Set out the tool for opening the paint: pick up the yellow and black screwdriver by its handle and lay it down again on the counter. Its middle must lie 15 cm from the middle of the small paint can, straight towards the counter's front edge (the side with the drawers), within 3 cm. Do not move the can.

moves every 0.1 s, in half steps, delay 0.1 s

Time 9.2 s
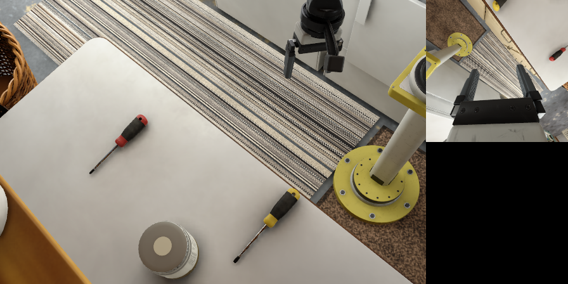C565 R524665356485596476404480480068

hold
R497508490494504501500
R491520475484512502500
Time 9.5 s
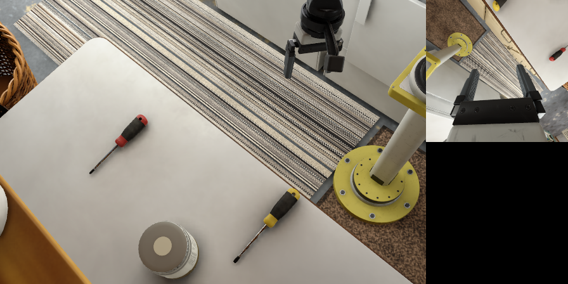C565 R524665355485596475404480482068

R487536459476516501500
R483548446470518502500
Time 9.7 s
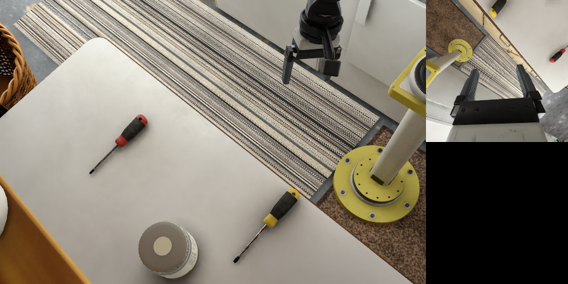C565 R523668352483594470403478487068

R480554438468520502500
R478556436468522504500
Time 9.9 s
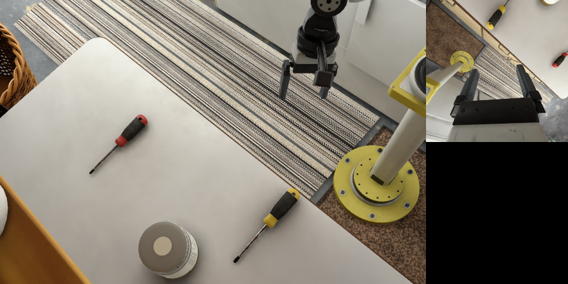C565 R520675344480588458403477499068

R478558438470524502500
R480558440472526502500
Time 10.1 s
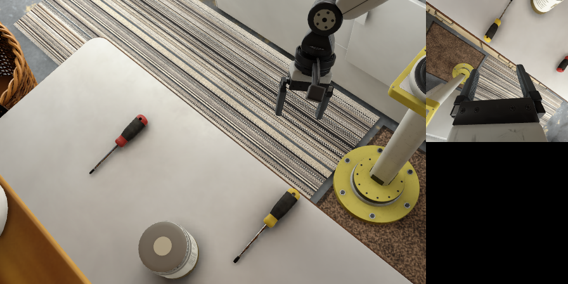C565 R518681337475583450403477510068

R481558444476528499500
R481558448479528497500
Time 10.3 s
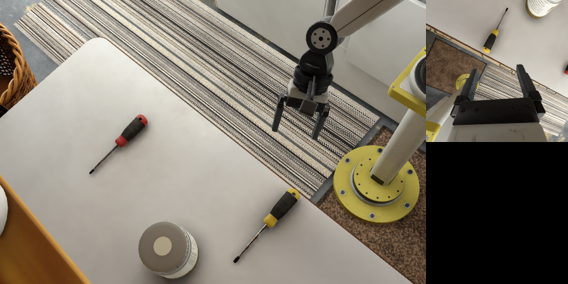C565 R516687331470579446405479522068

R482558452481528494500
R482556456485528492500
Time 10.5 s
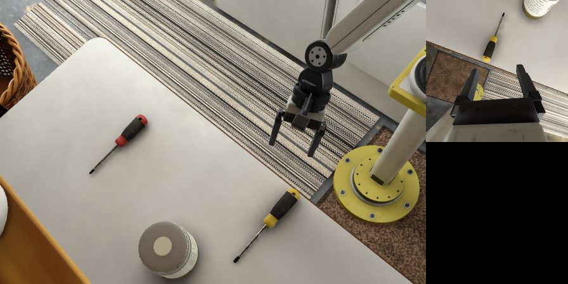C565 R515692327467576444407482531068

R484556456487528490500
R484560458489528489500
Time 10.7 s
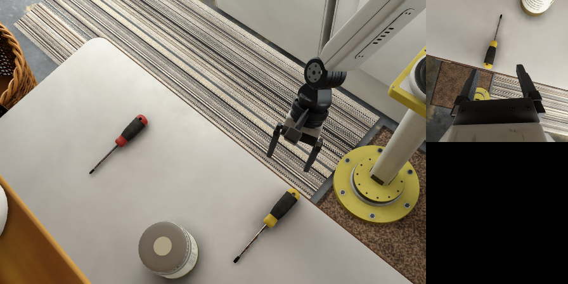C565 R513700321463574444411489544068

R485562462493528489500
R488562467494528489500
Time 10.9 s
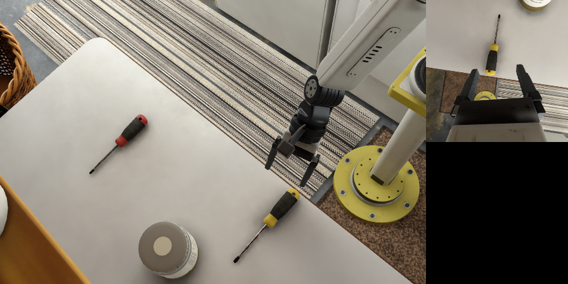C565 R511707317461574446415494553068

R490558473496526488500
R491548481501522492500
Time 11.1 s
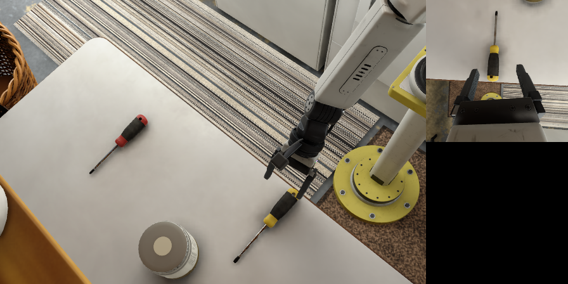C565 R510712314459575448419497559068

R494536489503516494500
R497520494501508496500
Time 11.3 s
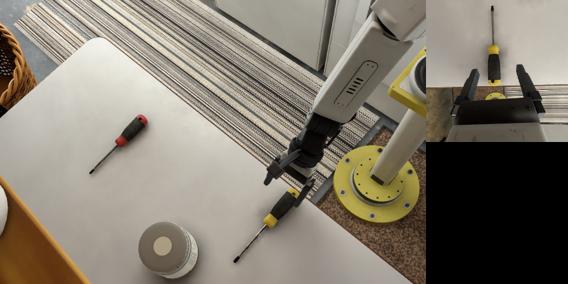C565 R510717312458577452424499565068

hold
hold
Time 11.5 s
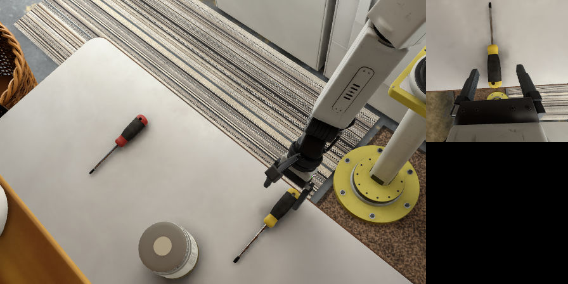C565 R509718312458578453425500566068

hold
R505514491500502500500
R508528483500502498500
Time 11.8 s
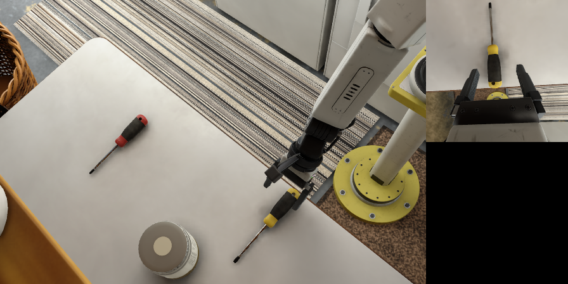C565 R509719312458577453425500567068

R504544483500502498500
R494550489500502500500
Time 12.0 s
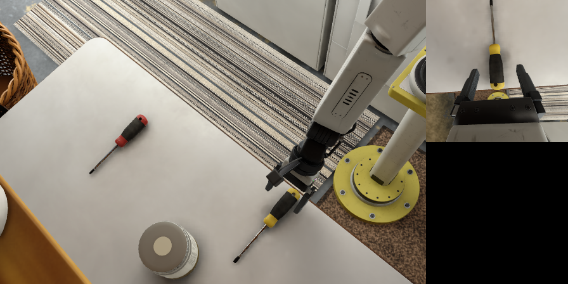C565 R510722310458578453426500567068

R493544493
R495528495502502502500
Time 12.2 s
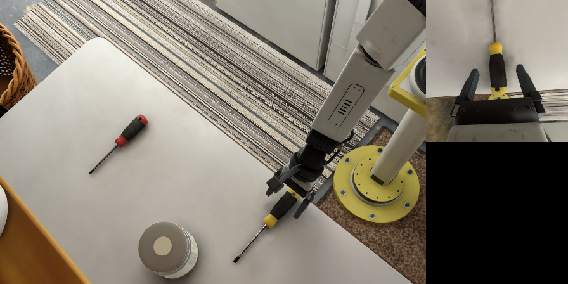C565 R510727309458578454426500568068

R498514498
R500504500500500500500
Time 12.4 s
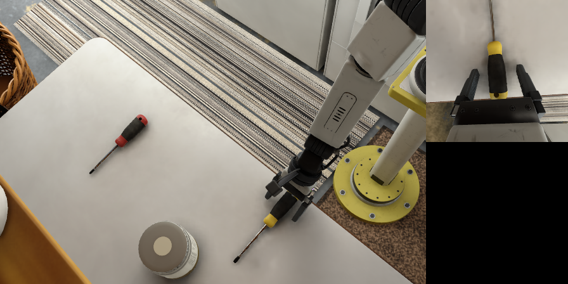C565 R509731308457578455427499568068

hold
hold
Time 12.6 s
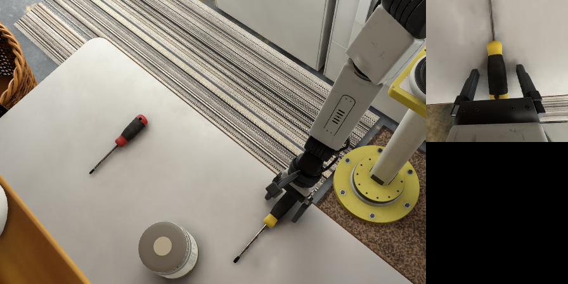C565 R509731308457578454427499568068

R498500500500500500460
R498500500500500500460
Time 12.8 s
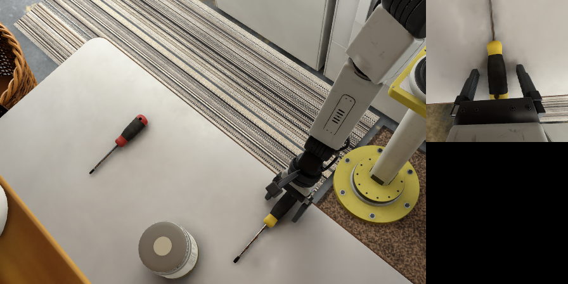C565 R509731308457578454427500568068

R500500500500500500460
R500500500500500500460
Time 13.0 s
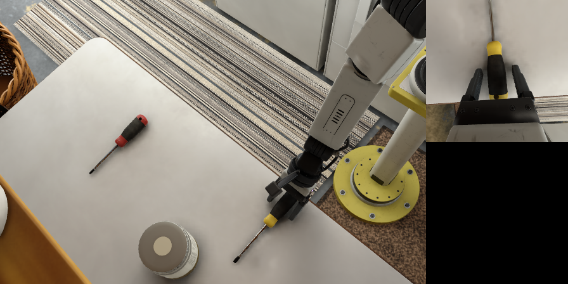C565 R509731308457578454427500568034

R500500500500500500490
R500500500500500500490
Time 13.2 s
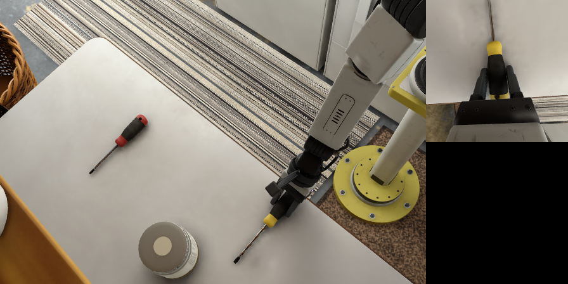C565 R509731308457578454427500568032

R500498500500500500490
R500492502500502498500
R499482506499508496500
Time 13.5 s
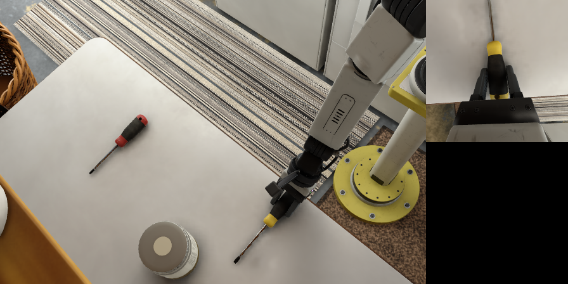C565 R509731308457578454427500568032

R495472511497518490500
R492466513496526486500
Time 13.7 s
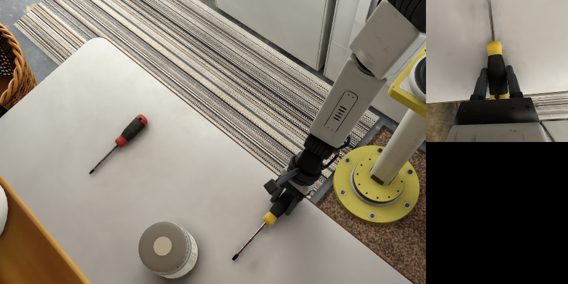C565 R509727310457579457432503573032

R488468516500528484500
R488472514502524484500
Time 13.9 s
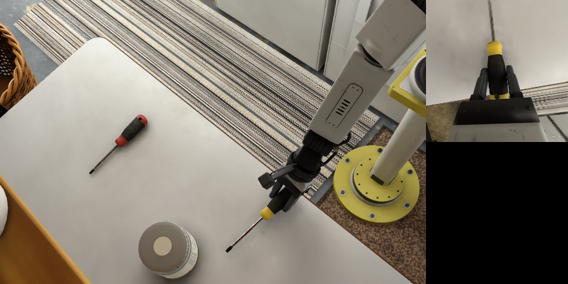C565 R508725311457581460438506578032

R486476514502524488500
R480478515505526491500
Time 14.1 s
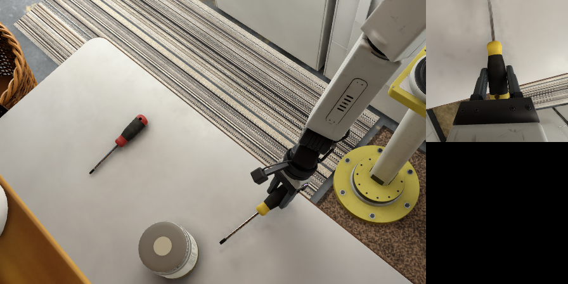C565 R507722312459584464445509583032

R476478513509526493500
R477482509510526497500
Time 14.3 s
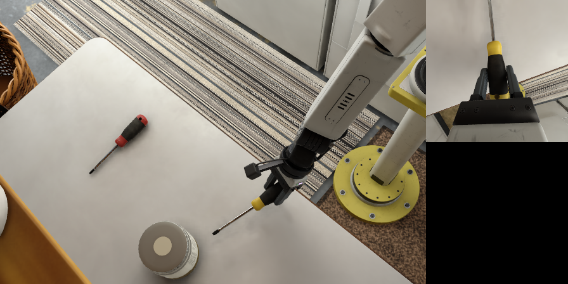C565 R504720314458586471454508589032

R476488505508524499500
R476492505508522503500
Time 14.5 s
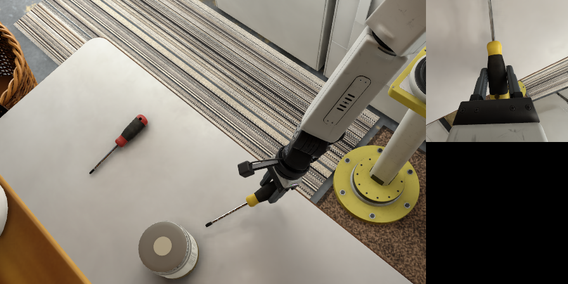C565 R501718315457588479465505593032

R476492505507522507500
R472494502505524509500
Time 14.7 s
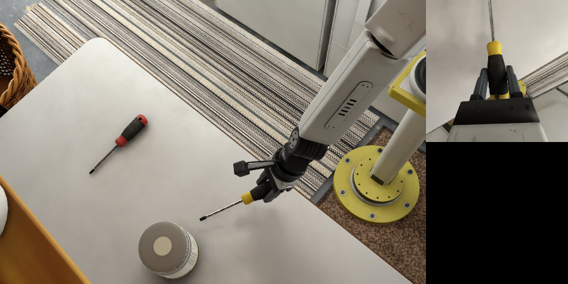C565 R499717315454587485472501596032

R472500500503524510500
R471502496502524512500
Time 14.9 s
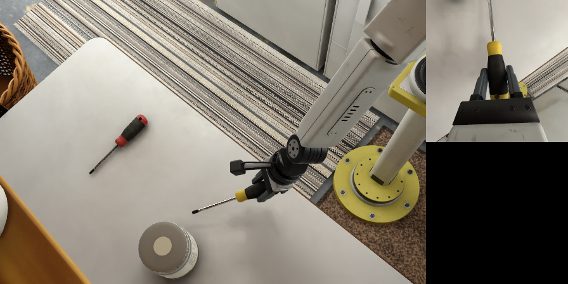C565 R496717315450586490479500598032

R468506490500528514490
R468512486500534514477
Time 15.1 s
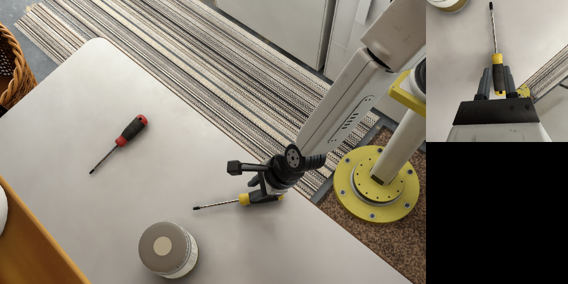C565 R492718314444583496491498600023

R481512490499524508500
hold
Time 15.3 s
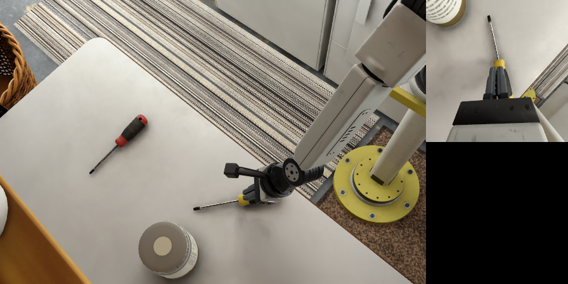C565 R490719313442581501500498600000

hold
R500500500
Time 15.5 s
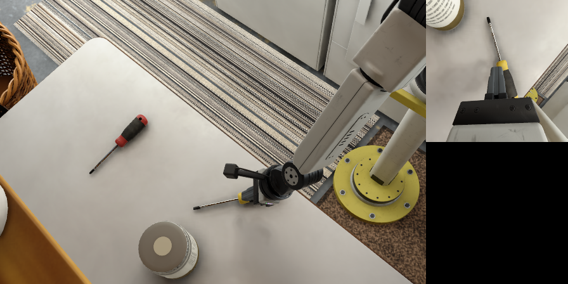C565 R490719313441581502501499600000

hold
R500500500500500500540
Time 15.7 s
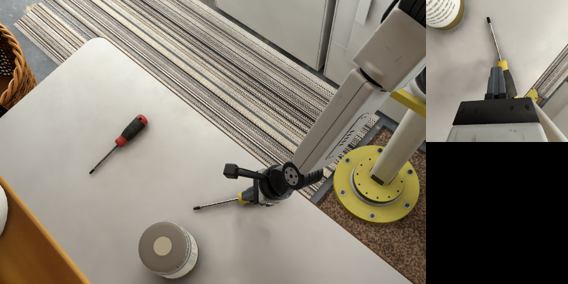C565 R490719313441581502501499600000

R500500500500500500540
R500500500500500500540
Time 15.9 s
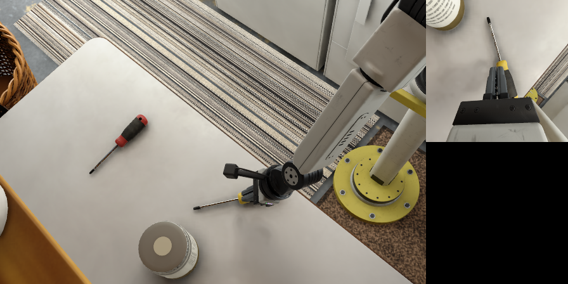C565 R490719313441581502501499600012

R500500500500500500540
R500500500500500500526
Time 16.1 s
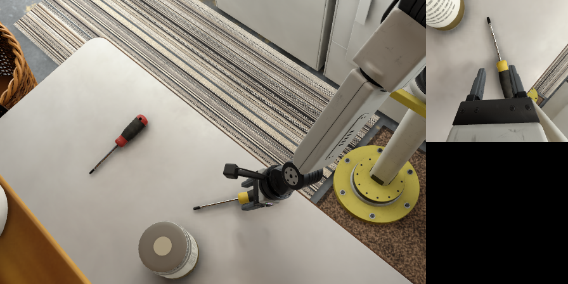C565 R490719313441581502501499600052

hold
R502500502
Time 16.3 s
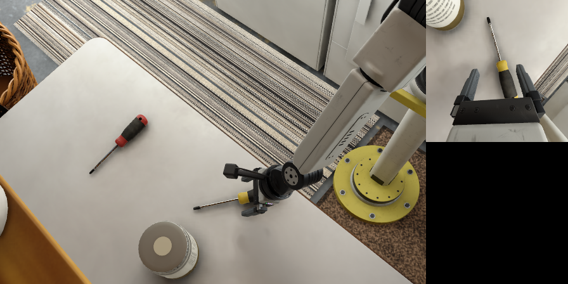C565 R490719313441581502501499600067

R513502508500494502500
R524504517501486506500
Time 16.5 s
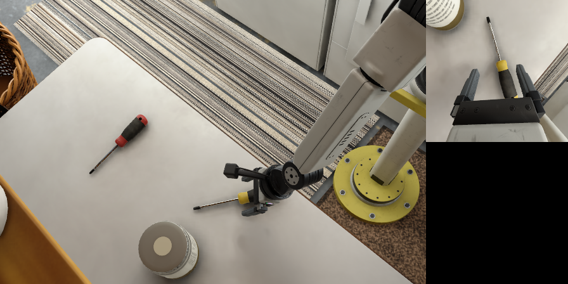C565 R491719314441581501500499600067

R527514519501482506500
R524530513501482504500
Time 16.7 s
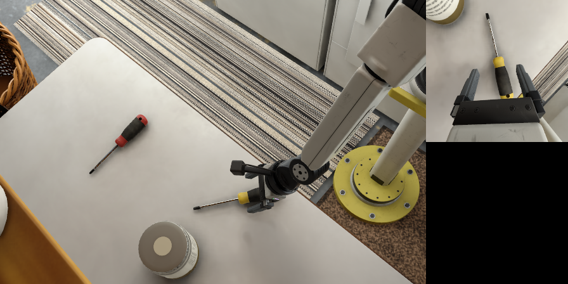C565 R493720315439579498495498600067

R519540508501484504500
R514542502498488502500
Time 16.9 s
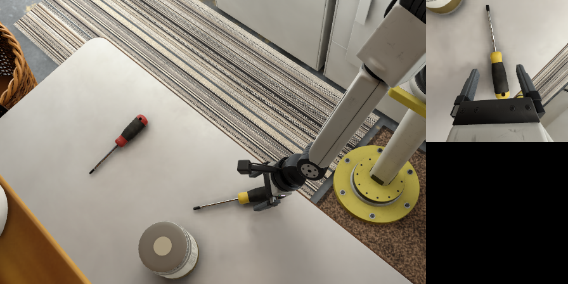C565 R496725317438578494487498599067

R510534499496492502500
R506528499
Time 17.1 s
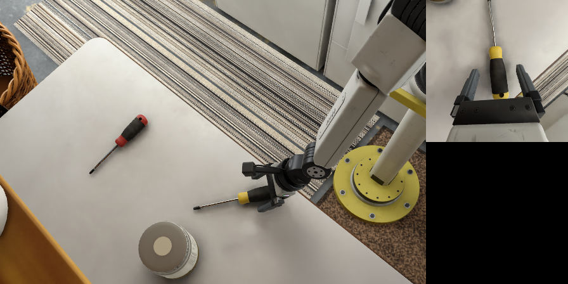C565 R497729317438578491484499599067

R504516499498498500500
R502506500498498500500
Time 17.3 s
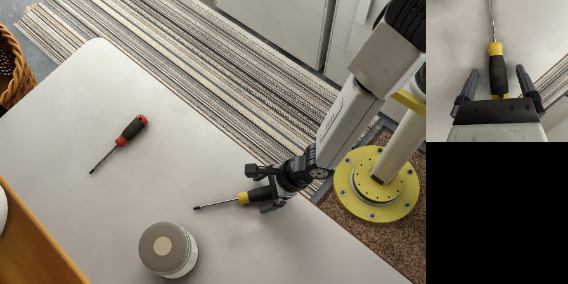C565 R497731317438577490483500599067

hold
hold
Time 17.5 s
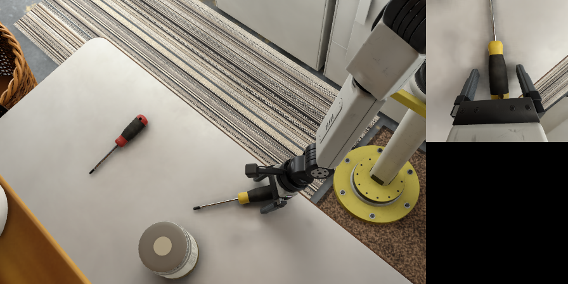C565 R497731317438577489483500598067

R500500500500500500460
R500500500500500500460
